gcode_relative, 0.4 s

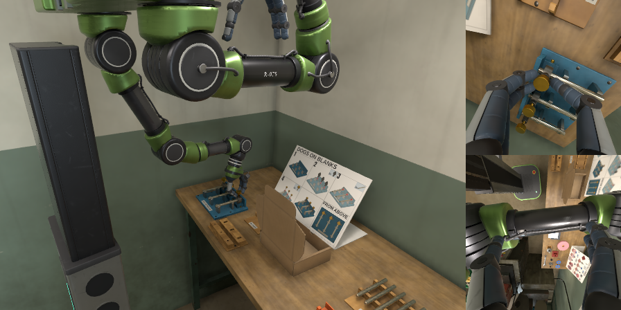R 261 -219 1630, 0 0 -100, 100 0 0, 126, tips 0 -75 146, 12 74 147, -12 74 147. L 562 223 940, 24 3 -97, -96 -13 -24, 20, tips 0 19 145, 12 -18 147, -12 -19 146. Base. Camera -189 -737 1642, 55 74 -39, 80 -60 0

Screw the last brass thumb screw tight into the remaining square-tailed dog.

T2 G91 G1 X0.9 Y2.1 Z-0.1 A-0.1 B0.0 C-35.3 S1.1
T2 M100 (thumb) 0.0 -19.8 -10.4
T2 M100 (index) 0.0 14.7 -7.1
T2 M100 (middle) 0.0 14.1 -6.5
